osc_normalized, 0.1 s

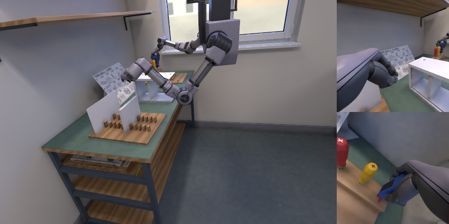R 508 -732 988, 0 -5 -100, 99 -17 1, 39, tips 15 19 124, 23 74 125, 5 73 126, -13 72 122, -32 67 109. L 583 98 1057, -3 -66 -75, -76 50 -42, 0, tips 14 -39 123, 21 -48 125, 5 -50 124, -11 -51 122, -37 -88 109. Base. Camera 272 1283 1417, 8 -88 -47, -99 -3 -11

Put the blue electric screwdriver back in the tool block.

[0.000, 0.000, 0.000, 0.000, 0.000, 0.000, 0.19, 0.000, 0.000, 0.000, 0.001, 0.007, 0.000, 0.000, 0.007, 0.002, 0.000, 0.006, 0.001, 0.000, 0.000, 0.000, 0.000, 0.000, 0.000, 0.000, 0.000, 0.000, 1.00, 0.000, 0.000, 0.000, 0.000, 0.000, 0.000, 0.000, 0.000, 0.000, 0.000, 0.000, 0.000, 0.000, 0.000, 0.000, 0.000, 0.000, 0.000]
